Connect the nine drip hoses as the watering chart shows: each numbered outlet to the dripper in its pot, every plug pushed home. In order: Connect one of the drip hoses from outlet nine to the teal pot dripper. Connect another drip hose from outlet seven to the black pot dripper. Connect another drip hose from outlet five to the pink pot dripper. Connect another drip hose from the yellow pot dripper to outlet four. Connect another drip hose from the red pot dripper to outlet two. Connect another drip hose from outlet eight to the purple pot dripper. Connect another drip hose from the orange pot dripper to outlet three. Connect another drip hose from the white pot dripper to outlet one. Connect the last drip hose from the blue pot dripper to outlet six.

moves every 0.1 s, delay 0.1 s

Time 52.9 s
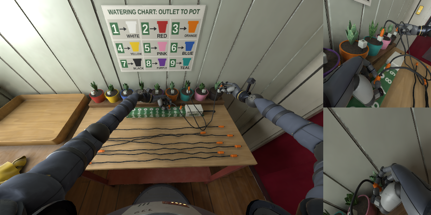C549 R597613395427539556561501579001t518535606i522556607m506545563r490543556l478542551e624578271 L513634367567559454441503419002t518466607i518442608m507455563r490457556l478458551e434600298 E500548

R501508501503500496500t502521488r500500499 L499503501502500499500
R502509500502500497500 L499503501502500499500
R501511500502500497500 L500504501502500499500
R501512501502500498500 L499505502501499499500
R501513500501500498500 L500506502501499499500
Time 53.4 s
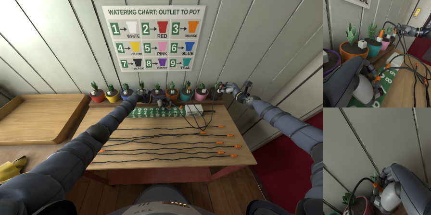C549 R597613396430541559561490579000t519535606i519557608m506545563r490543556l478542551e624581271 L513635367568559456441508419002t518466607i519442608m507455563r490457556l478458551e434601298 E500548

R501513500 L500508502501500499500
L500509502501500499500
L500509502501500499500
L500510502501500499500
R501513501 L500511502501500500500
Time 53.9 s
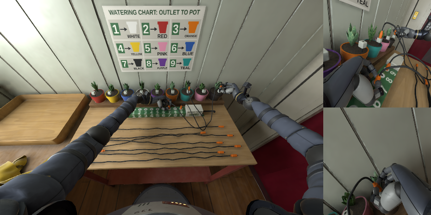C549 R597614396431541560561487578000t520536606i519557608m506545563r490543556l478542551e623584271 L513635367570558458442513420002t519466607i519442608m507455563r490457556l478458551e434602297 E500548

L500512501501500500500
hold
hold
hold
hold
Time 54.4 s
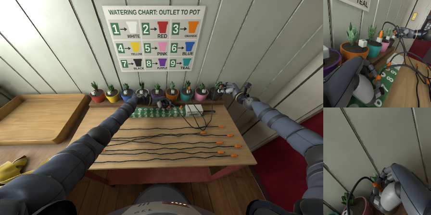C549 R597614396431541560561487578000t520536606i519557608m506545563r490543556l478542551e623584271 L513637367571558460442515420002t520465607i519442608m507455563r490457556l478458551e435603297 E500548

R501509500501499505500
R502505500502499511500
R503505499502499510500
R502507500
R501509501
